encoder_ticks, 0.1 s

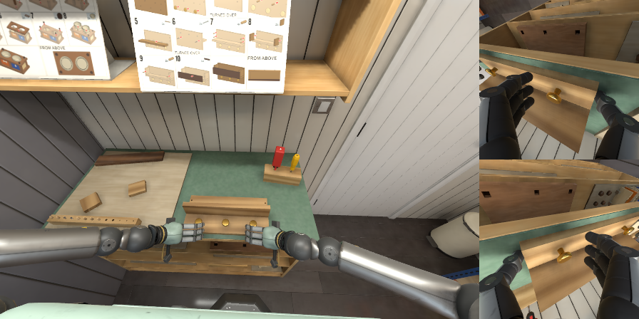R joints 18 49 -70 116 -12 -38 -3, 408 -64 902, 45 47 -76, -23 88 41, 98, tips 0 -66 142, 23 49 146, 0 50 147, -23 50 147. L joints 54 69 -114 115 3 -15 7, 409 217 902, 44 -48 -76, 25 88 -41, 98, tips 0 66 142, 23 -50 147, 0 -50 147, -23 -49 146. Torso joints 916. Base. Head 2 47. Camera 129 4 1643, 68 3 -73, 4 -100 0
2254,2606,1256,3366,1916,1619,2018,98,0,-66,142,23,49,146,0,50,147,-23,50,147,2668,2836,746,3352,2081,1873,2123,98,0,66,142,23,-50,147,0,-50,147,-23,-49,146,916,0,0,2048,2074,2583

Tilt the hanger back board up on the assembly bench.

2256,2599,1256,3352,1912,1652,2021,82,0,-39,145,23,49,146,0,49,147,-23,50,147,2665,2825,747,3340,2083,1903,2129,82,0,39,145,23,-50,147,0,-50,147,-23,-50,146,916,0,0,2048,2073,2583
